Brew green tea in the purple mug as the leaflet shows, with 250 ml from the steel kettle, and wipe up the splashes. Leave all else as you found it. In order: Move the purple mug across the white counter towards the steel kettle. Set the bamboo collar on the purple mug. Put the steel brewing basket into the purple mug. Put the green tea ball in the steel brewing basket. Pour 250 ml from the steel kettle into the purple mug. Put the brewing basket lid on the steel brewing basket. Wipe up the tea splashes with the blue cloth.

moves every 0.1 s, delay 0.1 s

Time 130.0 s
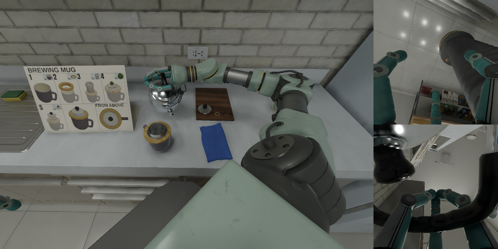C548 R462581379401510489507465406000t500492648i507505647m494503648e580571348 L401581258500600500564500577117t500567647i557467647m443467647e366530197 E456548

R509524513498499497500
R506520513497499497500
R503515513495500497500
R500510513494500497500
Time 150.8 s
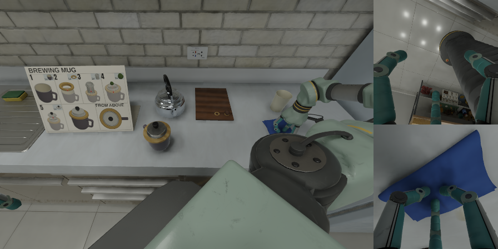C548 R608640363501600500419501441020t500479647i517507647m486507646e619544304 L401581259500600500564500577117t500567647i557467647m443467647e366530199 E456548

R442503487i501504502m497504502
R442503487t500500501
R442503487t500501500i501505501m496504501
R442503487
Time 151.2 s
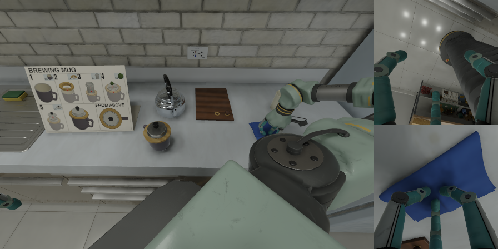C548 R589640359501600500420501441020t500481647i516508647m486508647e618543307 L401581258500600500564500577117t500567647i557467647m443467647e366530198 E456548

R442503487
R443503487
R454502484
R473502477m497503502
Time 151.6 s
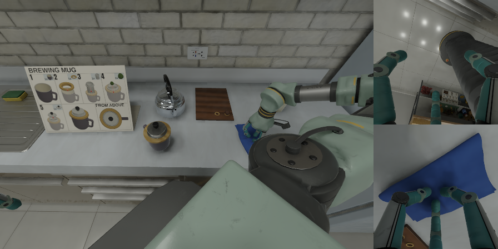C548 R573640356501600500420501441020t500482647i515509647m485509646e616544312 L401581258500600500564500577117t500567647i557467647m443467647e366530198 E456548

R500503478
R526503487t500500501
R545502498t500499500
R555502505i504501501
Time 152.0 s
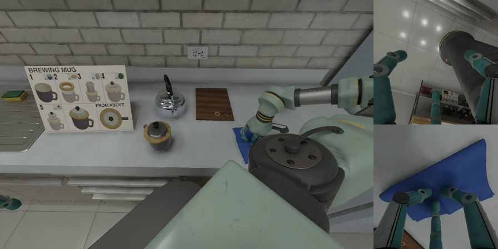C548 R575640351500600500420500440020t500484647i515511647m484511647e617542309 L401581258500600500564500577117t500567647i557467647m443467647e366530198 E456548

R558503509m498501501
R559503510i503499501m498500501
R559503510
R559503510i503498501m498499501
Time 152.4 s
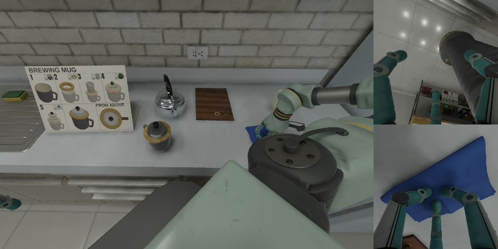C548 R591640354499600500420499441021t500483646i516511647m484511647e619540305 L401581258500600500564500577117t500567647i557467647m443467647e366530198 E456548

R559503509t500498501m498498501
R559503510
R559503510i503499501m498498501
R559503510
